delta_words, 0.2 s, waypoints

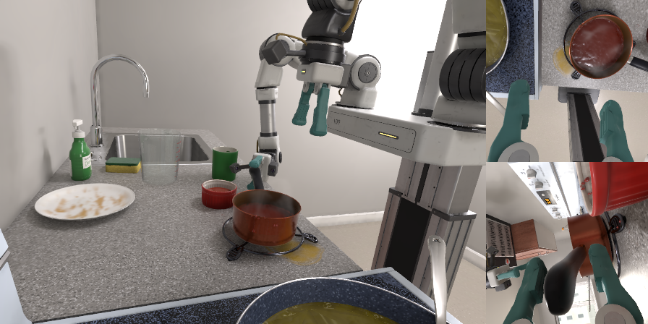R 47 232 703, -29 1 -96, 0 100 1, 44. L 112 60 474, -5 100 1, -15 -2 99, 72. Camera 1221, 2 27 96, 100 -8 0

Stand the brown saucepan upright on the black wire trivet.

R right 4 up 1 away 15 L right 0
